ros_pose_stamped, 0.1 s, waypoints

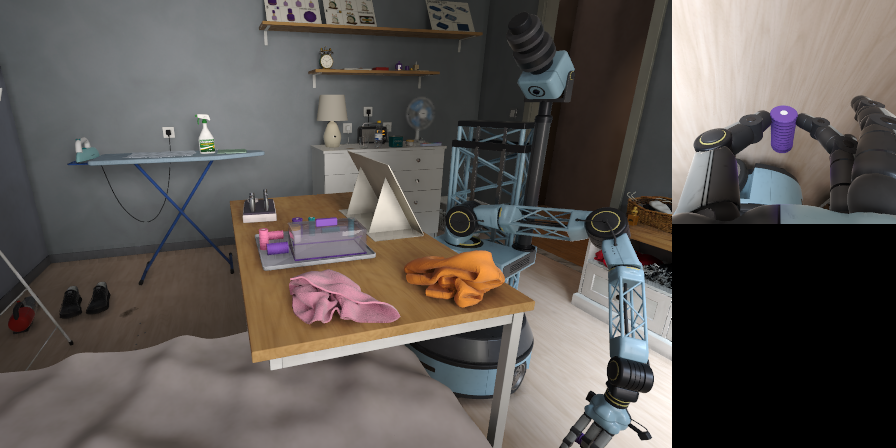R 301 645 223, 3 -14 -99, 98 -20 5, 31, tips 0 -28 175, 30 96 176, 0 26 178, -30 99 175. Base. Camera 1487 837 1223, -61 -73 -30, -77 64 0
pose: {position: {x: 0.3006, y: 0.6453, z: 0.2227}, orientation: {x: 0.775, y: 0.628, z: -0.034, w: 0.063}}
gripper: {position: 0.0308}
thumb: {thumb_x: 0.0000, thumb_y: -0.0284, thumb_z: 0.1754}
index: {index_x: 0.0303, index_y: 0.0956, index_z: 0.1758}
middle: {middle_x: 0.0000, middle_y: 0.0256, middle_z: 0.1776}
ring: {ring_x: -0.0303, ring_y: 0.0992, ring_z: 0.1750}
base: {forward: 0.0000, left: 0.0000, turn_left: 0.000}

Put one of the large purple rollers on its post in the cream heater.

pose: {position: {x: 0.3007, y: 0.6453, z: 0.2327}, orientation: {x: 0.775, y: 0.628, z: -0.034, w: 0.063}}
gripper: {position: 0.0159}
thumb: {thumb_x: 0.0000, thumb_y: -0.0152, thumb_z: 0.1709}
index: {index_x: 0.0303, index_y: 0.0952, index_z: 0.1759}
middle: {middle_x: 0.0000, middle_y: 0.0060, middle_z: 0.1710}
ring: {ring_x: -0.0303, ring_y: 0.0990, ring_z: 0.1751}
base: {forward: 0.0001, left: 0.0000, turn_left: -0.001}
